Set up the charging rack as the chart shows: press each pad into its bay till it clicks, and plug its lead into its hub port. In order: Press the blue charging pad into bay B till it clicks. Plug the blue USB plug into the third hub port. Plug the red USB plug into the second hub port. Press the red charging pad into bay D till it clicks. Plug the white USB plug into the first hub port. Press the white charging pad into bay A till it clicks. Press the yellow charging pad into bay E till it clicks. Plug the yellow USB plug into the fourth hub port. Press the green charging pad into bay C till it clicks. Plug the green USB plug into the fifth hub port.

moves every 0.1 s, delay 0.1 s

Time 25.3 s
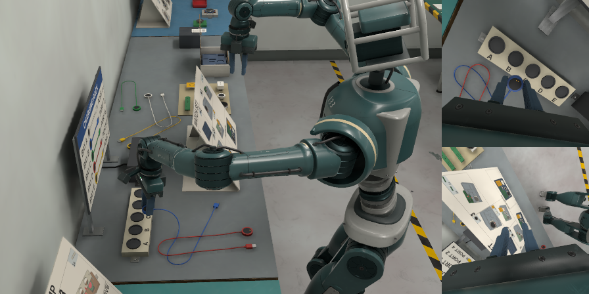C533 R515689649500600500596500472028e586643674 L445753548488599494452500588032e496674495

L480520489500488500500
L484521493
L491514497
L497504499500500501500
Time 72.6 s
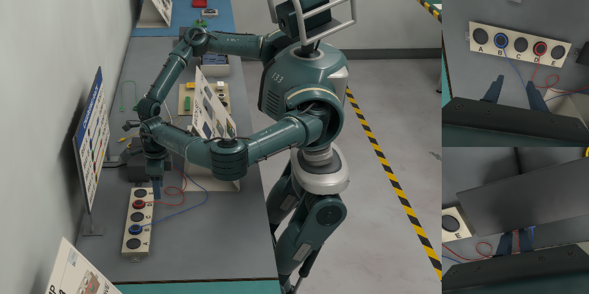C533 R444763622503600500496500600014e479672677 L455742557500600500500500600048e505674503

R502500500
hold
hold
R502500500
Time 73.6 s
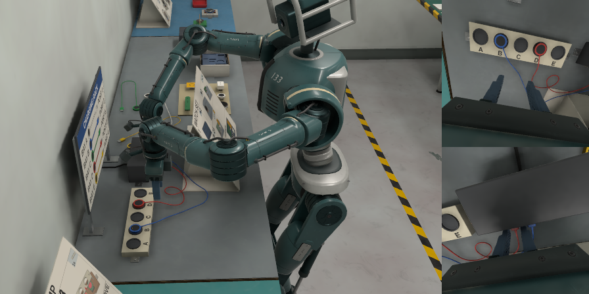C533 R445763622500600500496500600024e480671678 L454742557500600500500500600048e505674503

R501491500 L499500495500507500500
R504475500 L498500487500518500500
R506463497500505500504 L497499480500529500500e509499491
R507460492500513500500 L497499475500537500500e511497490
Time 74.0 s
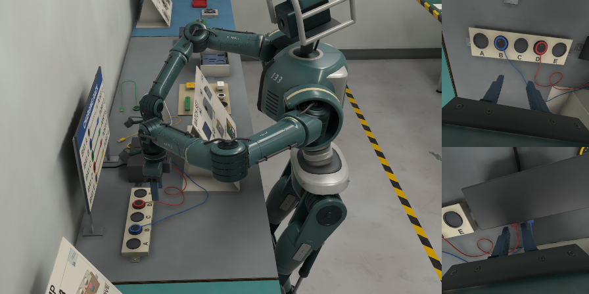C533 R446758622500600500496500600024e480668680 L454742555500600500513500599048e506674502

R505468484500524499500e503480490 L496499473500540500500
R501481476500536499500e501486478 L496499472500542500500
R498492472500543499500e500492472 L496499472500542501500
R498498472500545499500e500498471 L496500472500541501500
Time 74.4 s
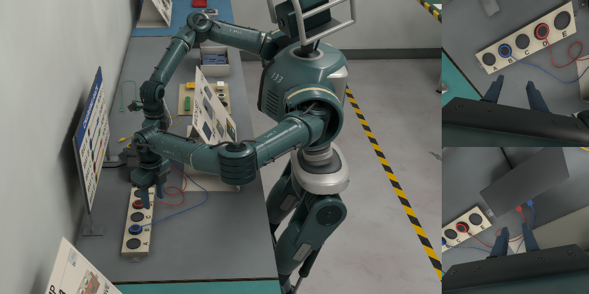C533 R448744616500600500532500595028e482659676 L452741543500600501566499575048e511673497

R498498472500545500500e501498470 L496498476500536500500
R498499472500544500500e502500470 L497499481499529500500
R497499475500540500500e502502473 L498499487499520501500
R498500480500532499500e503502479 L499500494
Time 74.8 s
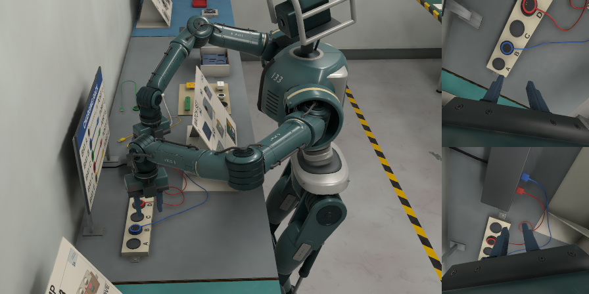C533 R447743603500600500585500553028e482658662 L451741532500600501596500529048e515674494

R499500487499521500500 L499500499500502500500
R499500495500509500500
R499499499500502500500
hold
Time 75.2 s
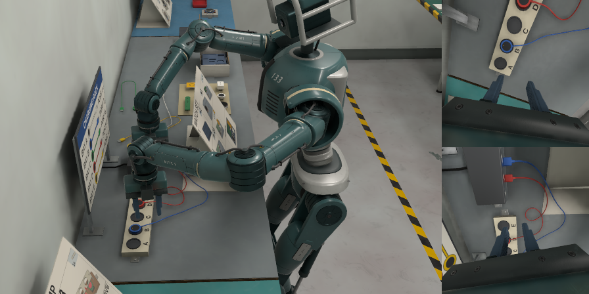C533 R446743597501600500598499522028e483659656 L450741531500600501598500522048e515674494

R500500500
hold
B500498500
B500496500
B500494500
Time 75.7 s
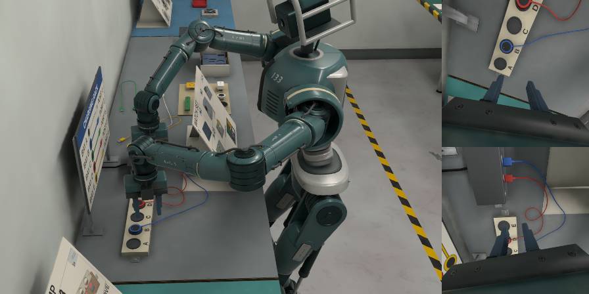C533 R446743597501600500598499522028e483659656 L450741531500600501598500522048e515674494

B500491500
B500489500
B500487500
B500486500
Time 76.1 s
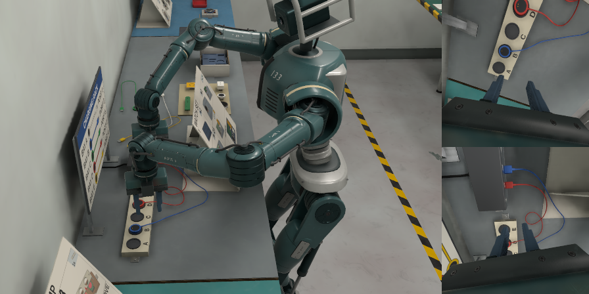C533 R446743602501600500598499522028e483659660 L450741536500600500598500522048e515674498

B500483500
B500481500
B500480500
B500478500
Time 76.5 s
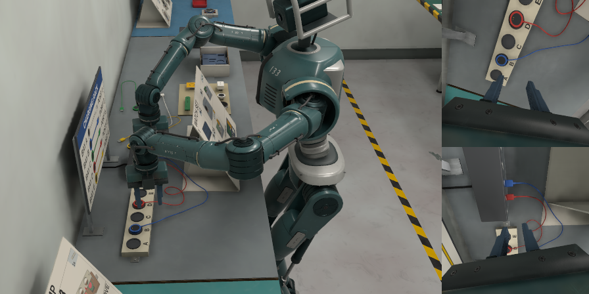C533 R445743609501600500598499522028e482659667 L450741543500600500598500522048e515674505

B500476500
B500474500
B500472499
B500471499
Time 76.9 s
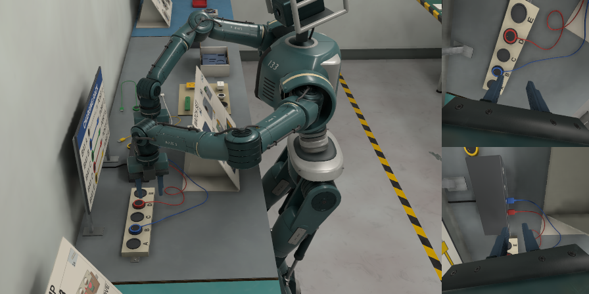C533 R445743620501600500598499522028e482659678 L449741554500600500598500522048e514674516

B501470500
B501468500
B500467500
B500466500
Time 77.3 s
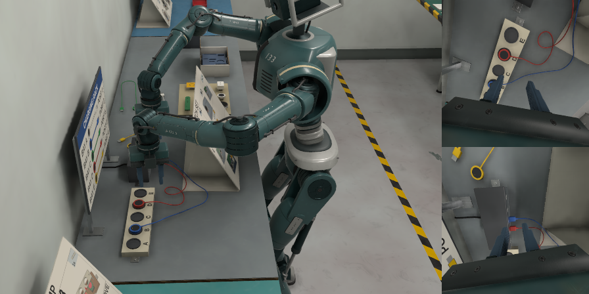C533 R444743634501600500598499521028e481659691 L448741568500600500598500522048e513674529

B500465500
B500464500
B500463500
B500462500
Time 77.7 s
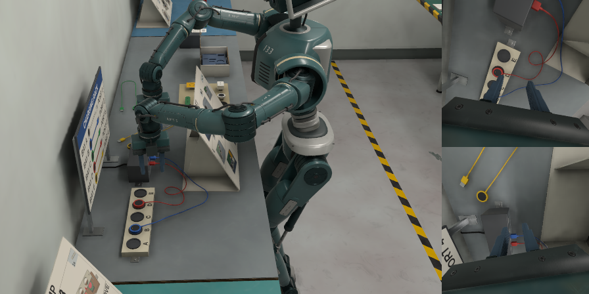C533 R443743650501600500598499522028e481659707 L448741584500600500598500522048e512674545

B500462500
B500461499
B500461499
B501461500
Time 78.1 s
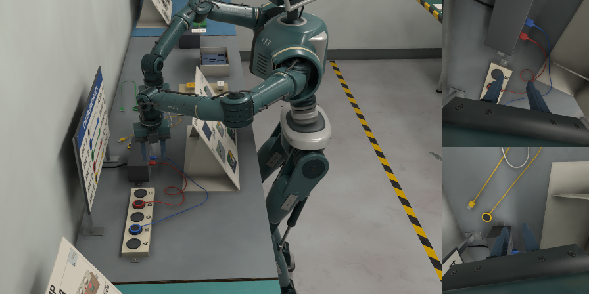C533 R443743667501600500598499521028e480659724 L447741601500600500598500522048e512674562

B501461500
B500460500
B500460500
B500461500
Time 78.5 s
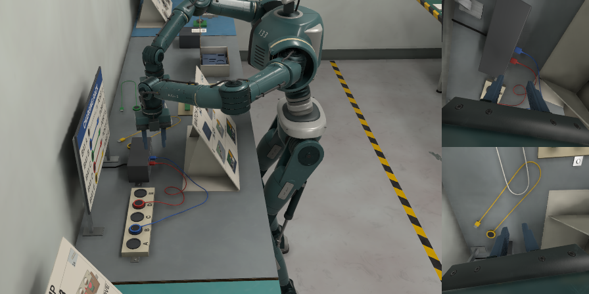C533 R442743685501600500598499521028e479659742 L446741619500600500598500522048e511674579

L500500500 B500461500
B500462500
B500461500
B500462499
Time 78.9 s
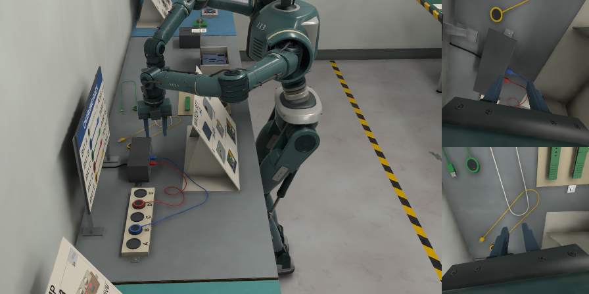C533 R441743702501600500598499521028e478659759 L445741636500600500598500522048e510674597

B500463499
B501465500
B501466500
B500466500
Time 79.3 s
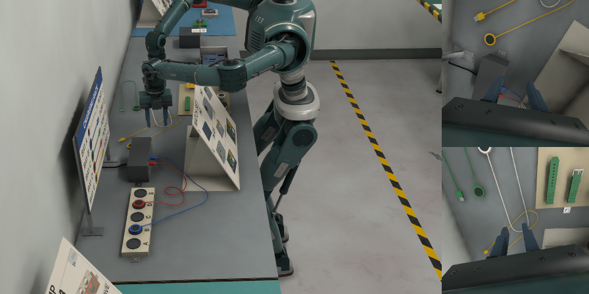C533 R440743719501600500598499521028e478659776 L445741653500600500598500522048e509674613

B500468500
B500469500
B500470500
B500471500
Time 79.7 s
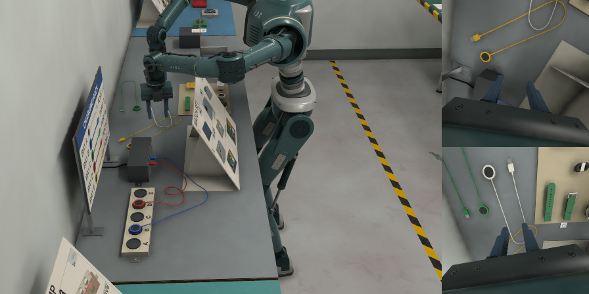C533 R440743733501600500598499521028e477659790 L444741667500600500598500521048e508674628

B500473500
B500475500
B500477500
B500479499
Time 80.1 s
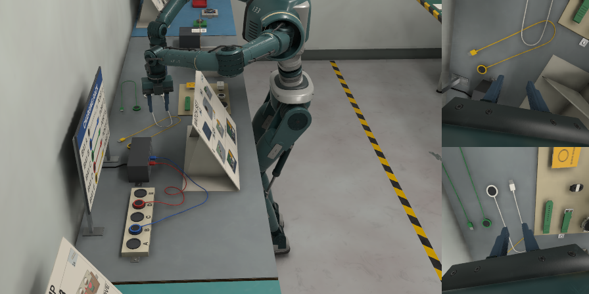C533 R439743745501600500598499521028e477659802 L443741679500600500598500522048e508674640

B500480499
B500482500
B500484500
B500487500
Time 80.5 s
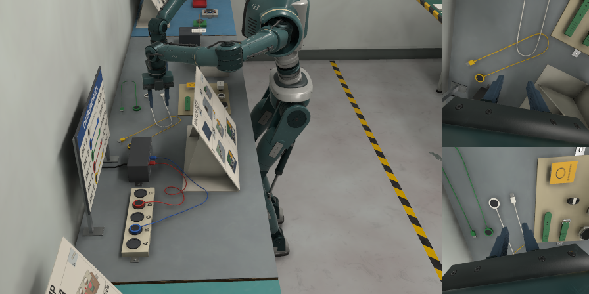C533 R439743754501600500598499521028e476659811 L443741687500600500598500521048e507674649

B500489500
B500490500
B500492500
B500495500
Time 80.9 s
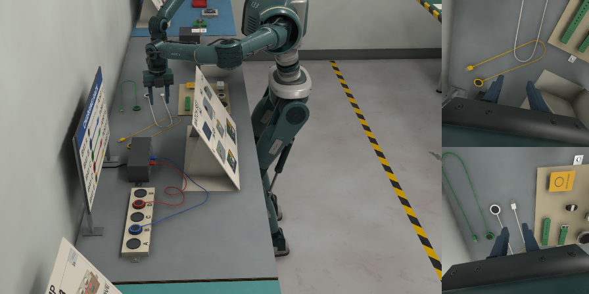C533 R439743758501600500598499521028e476659817 L443741692500600500598500521048e507674654

B500497500
hold
hold
R500502500
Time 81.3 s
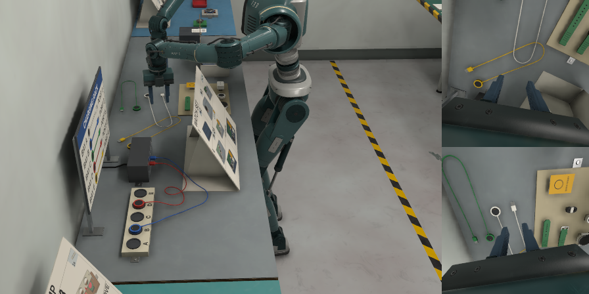C533 R439743759501600500598499521028e476659818 L443741693500600500598500521048e507674656

R500511501
R499519503
R500515503
R500505501500500501500
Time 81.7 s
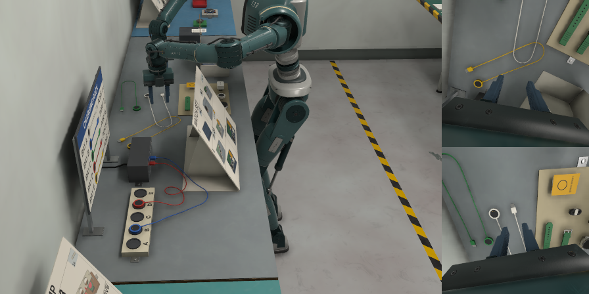C533 R439749760501600500598499521028e475662818 L443741693500600500598500521048e507674656

hold
hold
hold
R499517503501499500500
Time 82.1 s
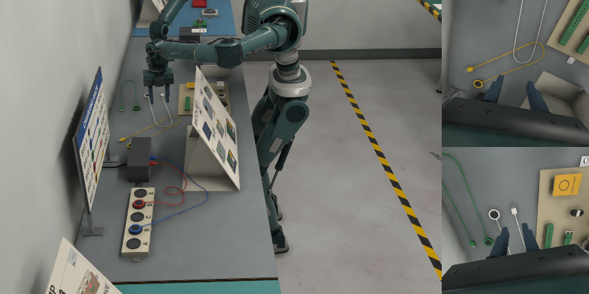C533 R439749760500600500598500521028e475662818 L443741693500600500598500521048e507674656

R498534506e494528501
R498542505500499500500e494536504
R498540504
R499531502
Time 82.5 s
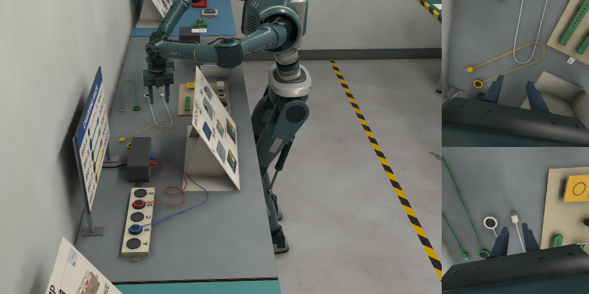C533 R438763762500600500597500522028e474672819 L443741693500600500598500521048e507674656

R499520500500500500500e500520500 Le500500500
R500513500e500515502
R500510501
R500505500
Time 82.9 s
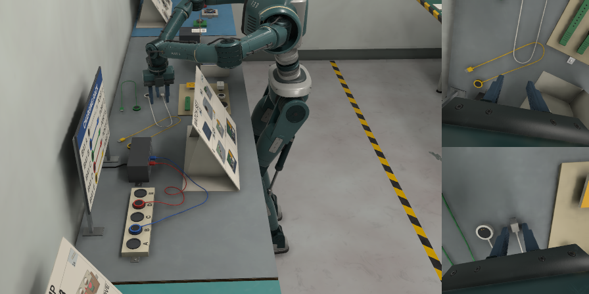C533 R438772762500600500597500523028e473681819 L443741693500600500598500521048e507674656

hold
hold
R501501499
R502500499500500500472
hold
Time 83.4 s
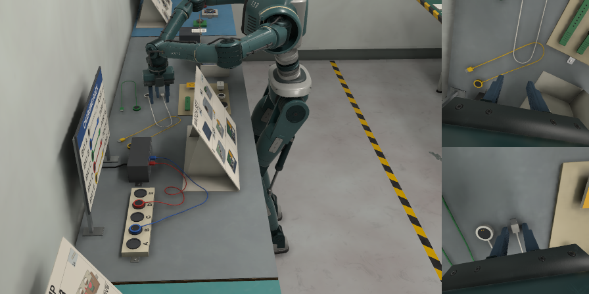C533 R438772762500600500597500522028e473682818 L443741693500600500598500521048e507674656

hold
hold
hold
hold
R500497500 L499500503
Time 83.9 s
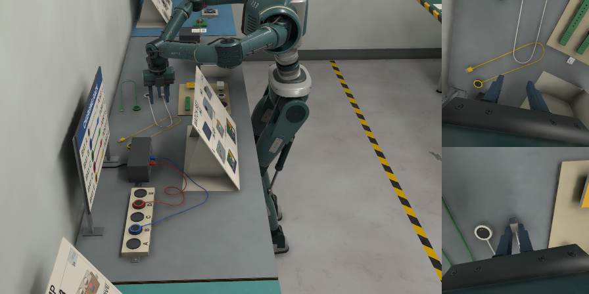C533 R438772762500600500597500523014e473681818 L443741693500600500598500521048e507674656

R500482500 L495502517500502500500
R500466502 L490505533499505500500
R498459511 L485507546499507500500
R498462523e500470526 L483507554500507500500e467501534
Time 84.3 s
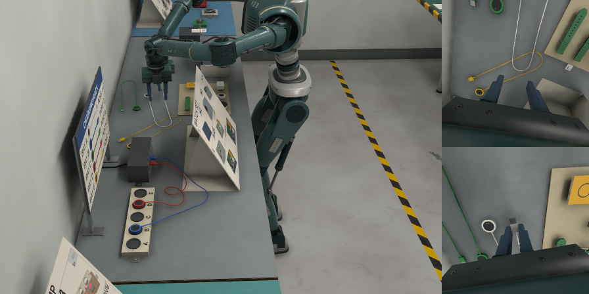C533 R438762763500600500597500523014e473676821 L440743703500600500599500516048e502675660

R496470540e501472538 L482507557500507500500e468501540
R494480553e503480546 L483507556500508500500e471504542
R494486559e506486550 L483508557501508500500e474507545
R494488561e509489549 L482508557501508500500e475508548
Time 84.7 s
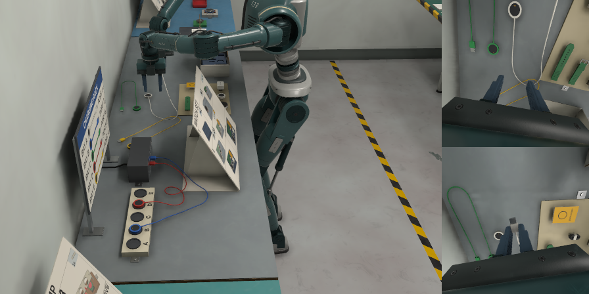C533 R436750782500600500597500522014e474665837 L432746728501600500600499505048e488676677

R494488560e512491546 L482507555500507501500e479508550
R493488560e515492544 L484507554500507501500e483508551
R494488559e517494541 L486506545500506501500
R494488557500500500500e518503542 L489505534500505500500
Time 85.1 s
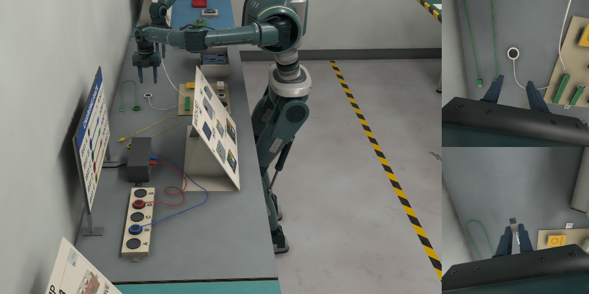C533 R433745809500600500597500522014e479660858 L425749753501600500600499494048e479679699

R495490548 L494502518
R496493537
R498496520
hold
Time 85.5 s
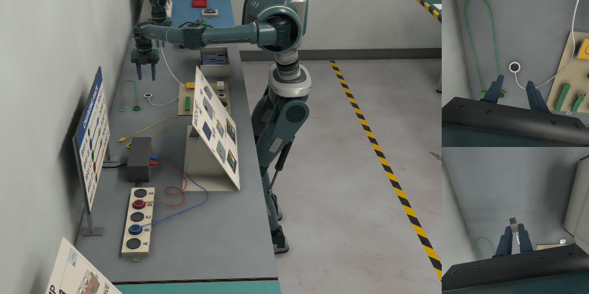C533 R432741828500600500597500522014e486661873 L422750760501600499600499490048e477681710

hold
hold
hold
L499517502501500501500
L498534505
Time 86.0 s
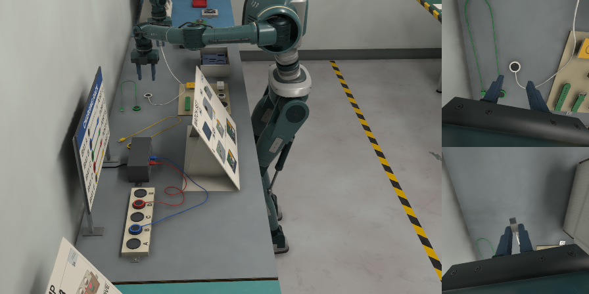C533 R432741829500600500597500522014e487661874 L422750759500600500600500490048e477681709

L499541505
L499537502
L500529501
L499519500
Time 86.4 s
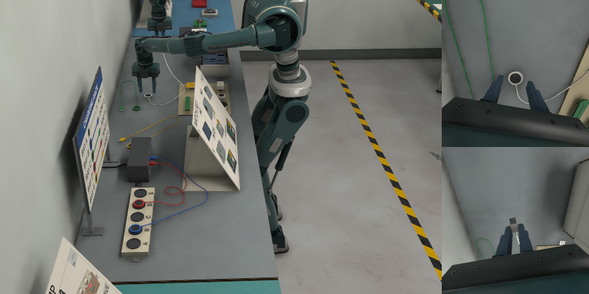C533 R432741829500600500597500522014e487661874 L422767761500600500600500490048e477691714

L499513500
L500509500
L501505500
hold
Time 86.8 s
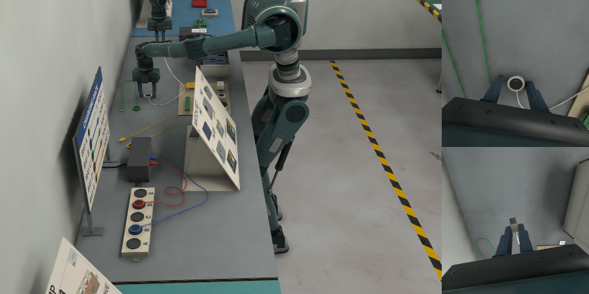C533 R432741829500600500597500522014e487661874 L422772761500600500600500490048e478695716

hold
L501500500
L501496501500500500460
L501495500500500500460
L500497500500500500460
L500500500500500500462
